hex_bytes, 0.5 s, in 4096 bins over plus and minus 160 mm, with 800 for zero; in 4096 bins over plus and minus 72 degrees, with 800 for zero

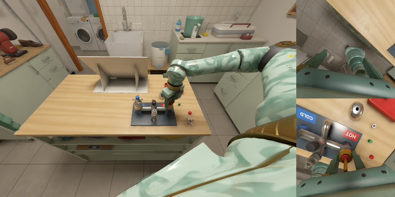R 122 435 355, 0 100 0, 81 0 58, 40. L -430 258 99, 0 100 0, 89 0 45, 110. Base. Head -27 48. Camera 539, 0 75 67, 100 0 0

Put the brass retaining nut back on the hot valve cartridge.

80280484B809805801FEB800800800800800800000800800800800800
